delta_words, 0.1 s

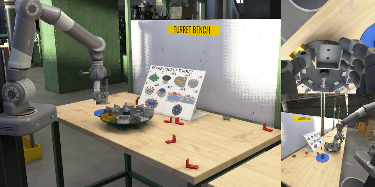R -235 435 1764, 0 100 0, 2 0 100, 55, tips 0 -39 176, 30 31 177, 0 40 178, -30 39 178. Base. Camera 1450, -1 23 97, 100 3 0

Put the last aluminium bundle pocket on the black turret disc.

R right 2 down 2 near 1 tipaway 0 close 15t500511498i500501500m500491499r500491499 B500500499
